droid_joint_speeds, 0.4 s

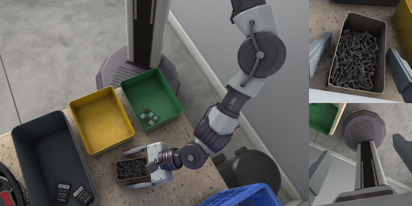R joints 135 16 -90 133 -66 39 -144, 307 -38 398, 0 0 -100, 0 -100 0, 104. L joints 66 39 -117 59 5 32 -110, 632 184 23, 36 -74 -57, -89 -45 1, 93. Torso joints 708. Camera 727 240 774, -42 -6 -91, -30 95 8

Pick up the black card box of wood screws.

[0.00, 0.00, 0.00, 0.00, 0.00, 0.00, 0.00, 0.00, -0.02, -0.03, 0.01, -0.04, 0.01, 0.01, 0.00, 0.11, 0.000]
